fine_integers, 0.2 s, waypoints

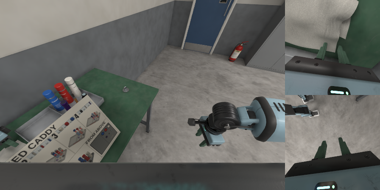R 307 -278 122, 1 0 -100, 100 1 1, 39. L 326 733 15, -2 -3 -100, 36 93 -3, 35. Base. Head 0 46. Camera 100 0 639, 70 0 -72, 0 -100 0
30682,-27811,12160,22066,22247,195,3941,32555,73342,1539,-5782,-30720,470,3485,0,0,0,17,7987

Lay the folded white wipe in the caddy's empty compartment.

30668,-27800,12151,22064,22247,200,3941,32551,73288,1251,-5792,-30714,469,3485,-20,11,1,-1,7986
